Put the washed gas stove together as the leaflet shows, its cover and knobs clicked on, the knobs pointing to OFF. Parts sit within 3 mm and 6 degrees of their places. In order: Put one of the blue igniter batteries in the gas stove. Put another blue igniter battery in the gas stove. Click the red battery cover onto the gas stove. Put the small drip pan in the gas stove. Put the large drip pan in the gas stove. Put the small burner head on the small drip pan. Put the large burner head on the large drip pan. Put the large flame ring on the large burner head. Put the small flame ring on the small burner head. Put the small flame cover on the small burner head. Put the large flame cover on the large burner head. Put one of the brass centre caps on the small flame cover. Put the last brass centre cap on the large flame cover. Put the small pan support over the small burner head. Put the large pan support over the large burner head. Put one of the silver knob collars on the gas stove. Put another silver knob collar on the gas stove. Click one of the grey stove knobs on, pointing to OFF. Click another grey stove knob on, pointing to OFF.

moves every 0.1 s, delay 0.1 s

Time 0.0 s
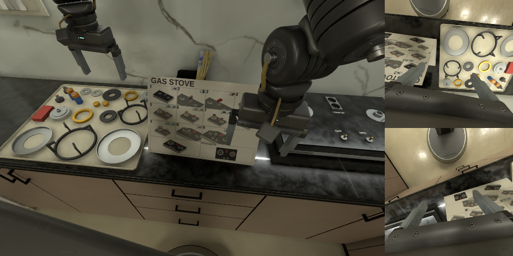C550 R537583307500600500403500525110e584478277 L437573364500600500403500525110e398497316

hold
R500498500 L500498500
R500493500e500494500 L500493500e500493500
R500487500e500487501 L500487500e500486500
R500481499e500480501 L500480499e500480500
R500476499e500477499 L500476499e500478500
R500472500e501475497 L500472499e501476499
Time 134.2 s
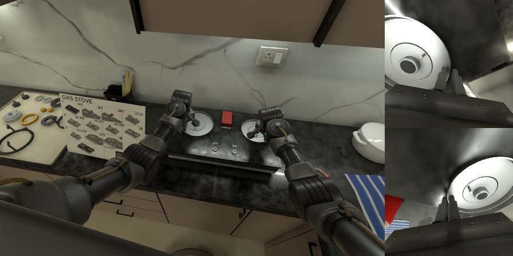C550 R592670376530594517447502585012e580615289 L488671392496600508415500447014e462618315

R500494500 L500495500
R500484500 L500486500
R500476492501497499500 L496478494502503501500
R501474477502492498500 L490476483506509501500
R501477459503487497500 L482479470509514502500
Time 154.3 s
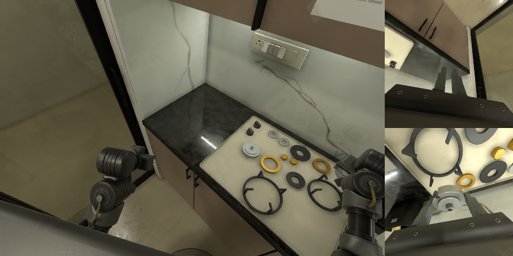C550 R652662328536588531436499577072e598636249 L459648338514583555403500524014e430646248

R440487479502482498500
R440487479502482498500
R440486478502483498500
R440486479502483499500
R441487479502482499500
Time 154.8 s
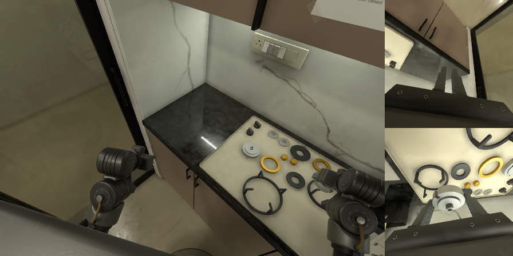C550 R622655317528585544416499554072e585644230 L459648338514583555403500524014e430646248

R442487480502483499500
R449489482502485498500
R455490485501487499500
R465492488501489499500
R473494491501491500500
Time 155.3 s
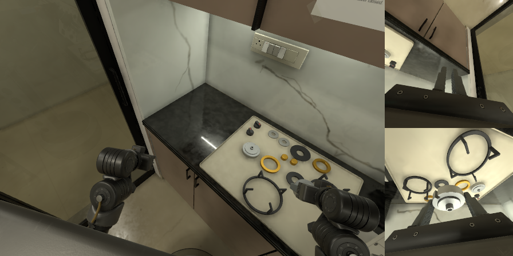C550 R596648307517583553405500530072e574646216 L459648338514583555403500524014e430646248

R484497495
hold
hold
hold
hold
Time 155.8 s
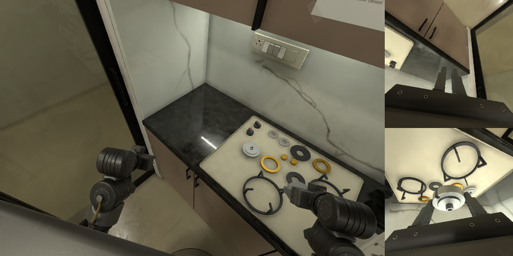C550 R590647305513583554403500524072e571646213 L459648338514583555403500524014e430646247

B500500499
B500500496
B500500489
B500500480
B500500471
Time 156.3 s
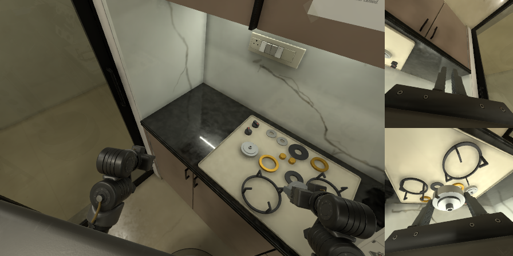C550 R590647305514583554403500524072e571646214 L459648338514583555403500524014e430646247

R501500499 L501500500 B500500464
L501500500 B500500457
R500499499 B500500450
R500499499 B500500443
B500500437
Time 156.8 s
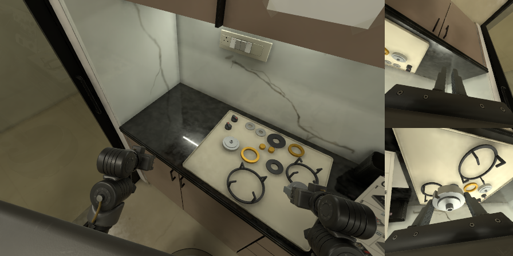C550 R590647305513583554403500524072e571646214 L459648338514583555403500524014e429646246

L501499500 B500500432
B500500428
B500500423
B500500419
R500499499 B500500416
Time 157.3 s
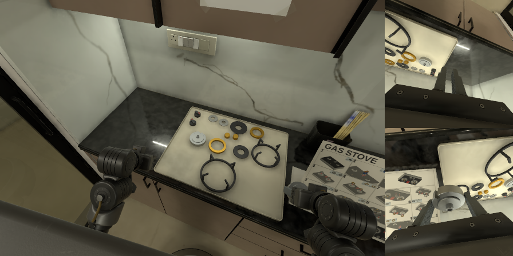C550 R590647305513583554403500524072e571646215 L459648338514583555403500524014e429646246

B500500416
B500500414
L500500500 B500500413
B500500414
B500500416
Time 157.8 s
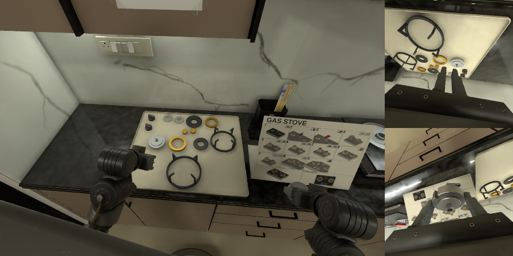C550 R590647305513583554403500524072e571646213 L459648338513583555403500524014e430646248

B500500417
B500500421
B500500424
B500500427
R500500500 B500500433
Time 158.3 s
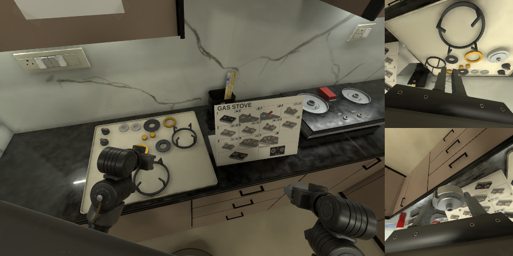C550 R590647305513583554403500524072e571646215 L459648338513583555403500524014e429646246

B500500439
B500500446
L499500499 B500500453
R499499500 B500500459
B500500467
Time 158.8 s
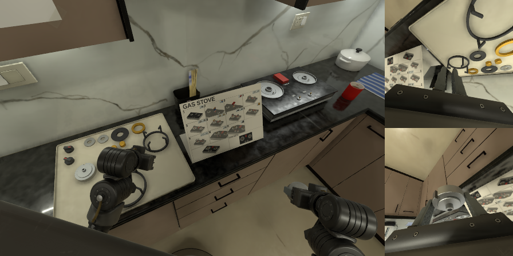C550 R590647305513583554403500524072e571646214 L459648338513583555403500524014e429646247

B500500475
L499500500 B500500483
R499499501 B500500491
hold
hold
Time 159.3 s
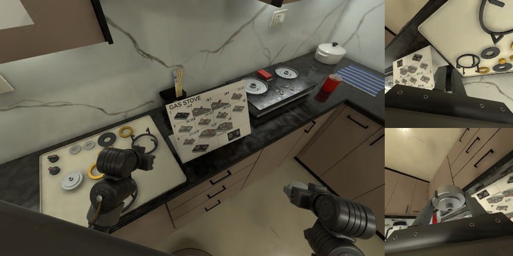C550 R590647305513583554403500524072e571646213 L459648338513583555403500524014e430646248

hold
R500500500
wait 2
L497501500500501500540
L485504500499506502540
L471508499497512505540
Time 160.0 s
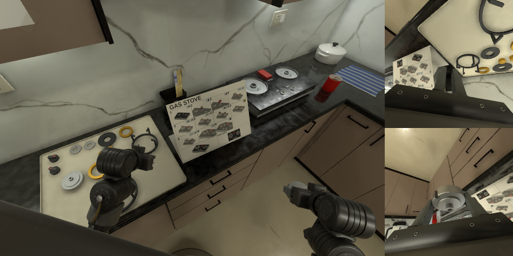C550 R590647305513583554403500524072e571646213 L458648338514583554403500525015e432646247

L458513497495517508540e504501510
L451515497494520509540e495500517
L445516498496522510540e493499517
L442516499499523512537e494499514
L441516499501523514500
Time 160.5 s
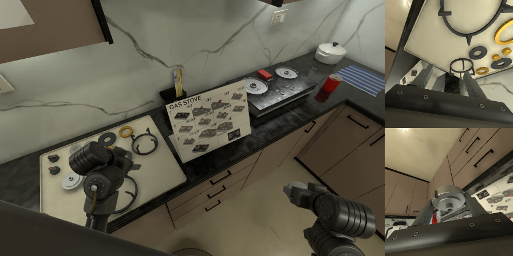C550 R590647305513583554403500524072e571646213 L435655337519588543418490556087e433646253

L441515499502522516500
L441516499501521518500
L440517498498521519500
L440516497494520518500
L441516497491520516500
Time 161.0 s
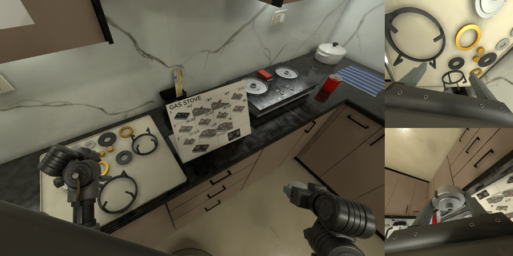C550 R590647305513583554403500524072e571646213 L405663336509592537452471583102e426645259

L443516496488520514500
L445515496486519511500
L450513496485518508500e464488517
L456511495485516504500e470488518
L463509495486514502500e480490518
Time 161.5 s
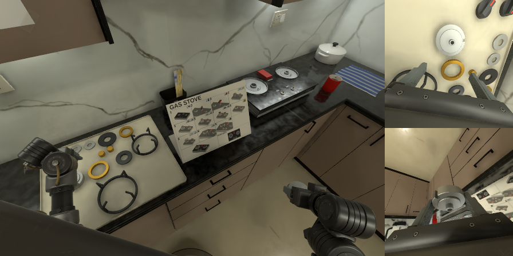C550 R590647305513583554403500524072e571646213 L377671334500599514488487598102e410640267

L472507496489511500500e489492517
L485504498494506500500e495496510
hold
L500500499
L500500499500500500500
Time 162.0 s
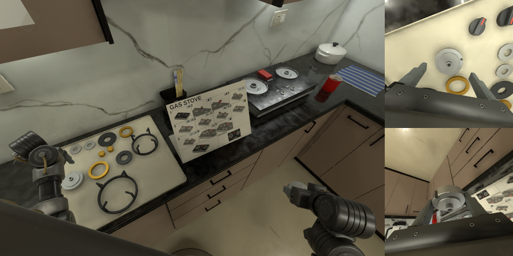C550 R590647305513583554403500524072e571646213 L367674333500600500501500600102e407638272

L500500500
hold
hold
hold
hold
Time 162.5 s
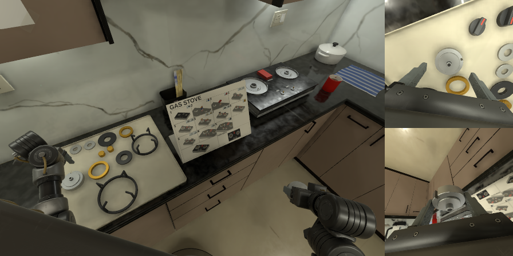C550 R590647305513583554403500524072e571646213 L367674333501600500501500600102e407638272

L500500501
hold
hold
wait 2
L500512499500500501500
L500525499e517505501
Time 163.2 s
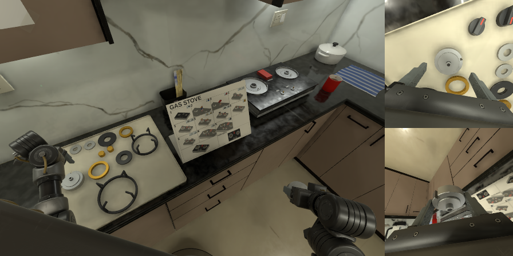C550 R590647305513583554403500524072e571646213 L367674333501600500501500600102e407638272

L501531499
L500529500
L499523499
L500516499
L499510500
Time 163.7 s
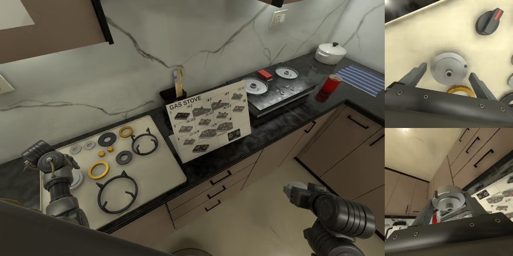C550 R590648305513583554403500524072e571646213 L367688333500600500501500600102e415640274

L500507500
L500504500
L500502500500500500479
hold
hold
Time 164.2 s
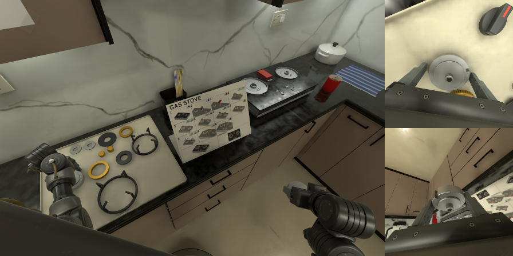C550 R590648305513583554403500524072e571646213 L367691333500600500501500600102e416640274

hold
hold
hold
L500500500500500500493
L500500500500500500504
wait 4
L501488499
L501476499
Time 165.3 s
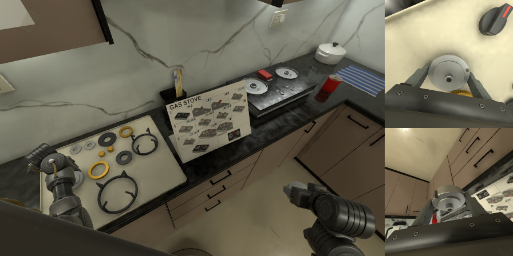C550 R590648305513583554403500524072e571646213 L367690333500600500501500600088e415640274

L500463501502497502500
L501456501505494503500
L509457502510489504500
L521464503514483504500e502505479
L536473503515479501500e508507475
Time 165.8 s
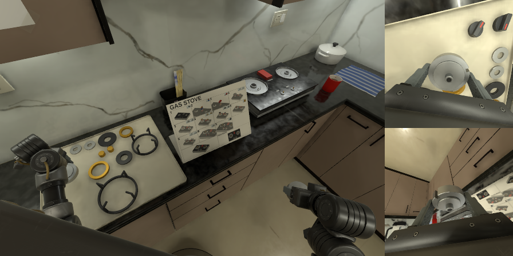C550 R590647305514583554403500524072e571646213 L371670334493599512486487598088e413641267

L546481503514477497500
L553486503513477493500
L555487503512478491500
L558486504512479489500
L558486504512479488500
